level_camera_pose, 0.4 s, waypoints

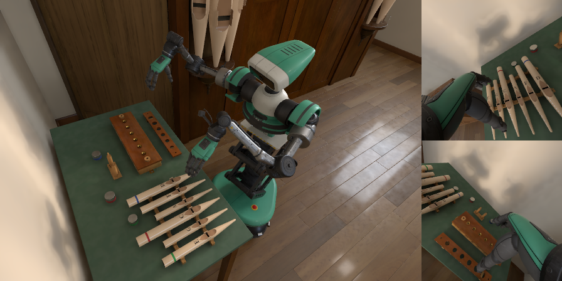R -205 680 1070, -1 100 1, -72 0 -70, 96, tips 15 -12 123, 21 106 124, 4 106 125, -13 107 122, -28 104 102. L -2 787 652, -1 100 0, 72 1 70, 96, tips 15 12 123, 21 -106 124, 4 -106 125, -13 -107 122, -28 -104 102. Base. Camera 1093, 4 70 71, 100 -6 0
R449670518499600501428500430096t500500500i500500500m500500500r500500500l500500500 L499697413499600500572501570096t500500500i500500500m500500500r500500500l500500500 B500500500

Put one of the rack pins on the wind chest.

R447671518500600500428500430096 L498697413500600499572500570096 B548420517
